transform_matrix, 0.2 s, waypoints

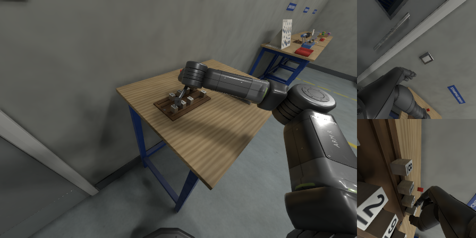R 670 -337 43, 28 -74 -61, 93 36 0, 11, tips 16 27 124, 16 61 125, 6 44 73, -10 40 65, -22 40 59. L 417 148 348, 64 -76 -5, -73 -63 25, 96, tips 15 12 123, 21 -106 124, 4 -106 125, -13 -107 122, -28 -104 102. Base. Camera 206 -35 348, 62 -33 -71, -38 -92 10
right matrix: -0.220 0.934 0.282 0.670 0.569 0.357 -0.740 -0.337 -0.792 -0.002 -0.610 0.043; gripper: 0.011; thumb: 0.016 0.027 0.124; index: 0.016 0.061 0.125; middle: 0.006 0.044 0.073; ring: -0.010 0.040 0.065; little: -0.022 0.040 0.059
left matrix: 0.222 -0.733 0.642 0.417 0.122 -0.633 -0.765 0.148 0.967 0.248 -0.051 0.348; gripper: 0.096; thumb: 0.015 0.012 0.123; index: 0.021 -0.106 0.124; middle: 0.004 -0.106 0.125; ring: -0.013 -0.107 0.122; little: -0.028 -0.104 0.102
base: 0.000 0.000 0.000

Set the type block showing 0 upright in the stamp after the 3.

right matrix: -0.219 0.934 0.282 0.670 0.569 0.357 -0.741 -0.337 -0.792 -0.002 -0.610 0.075; gripper: 0.000; thumb: 0.017 0.047 0.118; index: 0.019 0.042 0.118; middle: 0.006 0.044 0.070; ring: -0.010 0.040 0.062; little: -0.021 0.040 0.056
left matrix: 0.222 -0.734 0.642 0.416 0.124 -0.632 -0.765 0.148 0.967 0.249 -0.050 0.349
